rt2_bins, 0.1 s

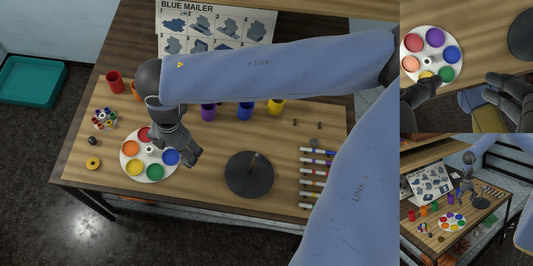R 621 -122 957, -1 0 -100, -49 -87 1, 70, tips 0 -54 177, 15 40 170, -15 38 168. Base. Camera 268 -207 1797, 44 1 -90, 0 -100 -1

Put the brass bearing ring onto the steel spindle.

0 130 149 122 128 128 128 158 128 131 124 128 127 127 128 127 126 128 128 128
